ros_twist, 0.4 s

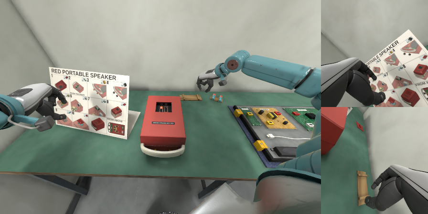R 534 -514 129, 6 -21 -97, 96 27 1, 13, tips 16 27 124, 16 65 125, 6 43 74. L 559 117 241, 41 -9 -91, -89 19 -42, 23, tips 15 -20 124, 15 -73 125, 6 -43 74. Base. Head -29 43. Camera 185 -40 483, 64 -35 -68, -48 -88 0

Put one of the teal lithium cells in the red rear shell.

right_twist: {linear: {x: -0.001, y: -0.227, z: -0.066}, angular: {x: -0.24, y: -0.09, z: 0.47}}
right_gripper: {position: 0.015}
right_thumb: {thumb_x: -0.004, thumb_y: -0.028, thumb_z: 0.008}
right_index: {index_x: -0.007, index_y: 0.031, index_z: 0.009}
right_middle: {middle_x: 0.001, middle_y: 0.000, middle_z: 0.005}
left_twist: {linear: {x: 0.000, y: 0.000, z: 0.000}, angular: {x: 0.00, y: 0.00, z: 0.00}}
left_gripper: {position: 0.023}
left_thumb: {thumb_x: 0.000, thumb_y: 0.000, thumb_z: 0.000}
left_index: {index_x: 0.000, index_y: 0.000, index_z: 0.000}
left_middle: {middle_x: 0.000, middle_y: 0.000, middle_z: 0.000}
cmd_vel: {linear: {x: 0.000, y: 0.000}, angular: {z: 0.000}}
head: {pan: 0.00, tilt: 0.00}
